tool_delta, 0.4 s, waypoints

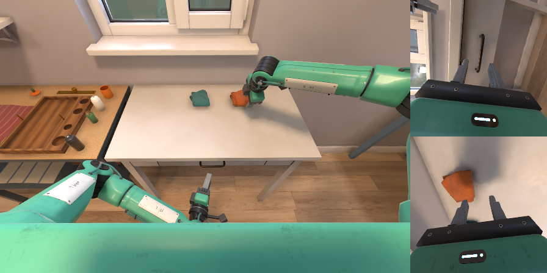R 193 495 574, -3 92 39, 8 39 -92, 46. L 14 664 267, 27 17 95, -3 98 -17, 44. Base. Head 0 53. Camera 1376, 0 80 60, 100 0 0

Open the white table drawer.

R500500500500500500500 L499506576500500500500 B500500500
